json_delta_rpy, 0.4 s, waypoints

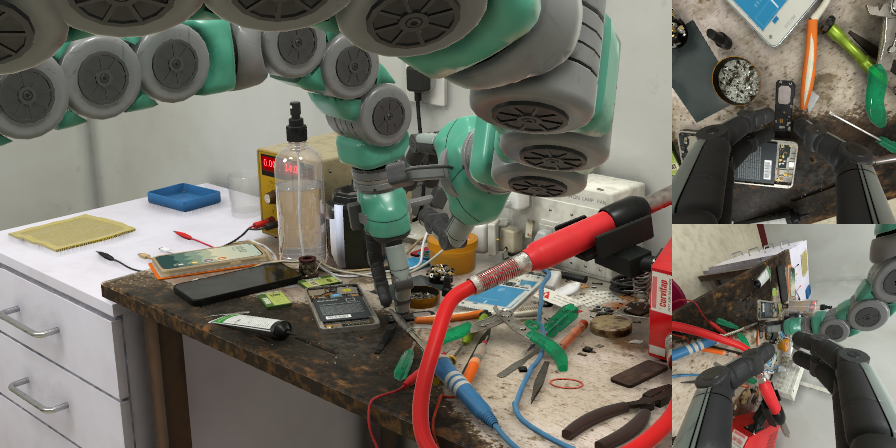R 687 -176 229, 38 82 -42, 18 38 91, 18, tips 0 -18 145, 12 17 147, -12 17 147. L 863 27 30, 13 -4 -99, -56 -83 -4, 19, tips 0 19 145, 12 -18 146, -12 -18 146. Camera -94 -848 505, 67 69 -28, 70 -71 -4

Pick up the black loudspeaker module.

{"right": {"position": {"x": 0.0, "y": -0.2, "z": -0.6}, "rotation": {"roll": 0.0, "pitch": 0.0, "yaw": 0.1}, "thumb": {"thumb_x": 0.0, "thumb_y": -0.2, "thumb_z": -0.2}, "index": {"index_x": 0.0, "index_y": 0.2, "index_z": -0.3}, "middle": {"middle_x": 0.0, "middle_y": 0.2, "middle_z": -0.3}}, "left": {"position": {"x": 2.8, "y": -0.1, "z": -14.0}, "rotation": {"roll": 0.7, "pitch": 1.6, "yaw": 0.1}, "grip": 0.16, "thumb": {"thumb_x": 0.0, "thumb_y": 0.3, "thumb_z": 0.1}, "index": {"index_x": 0.0, "index_y": 0.1, "index_z": 0.1}, "middle": {"middle_x": 0.0, "middle_y": 0.1, "middle_z": 0.0}}}
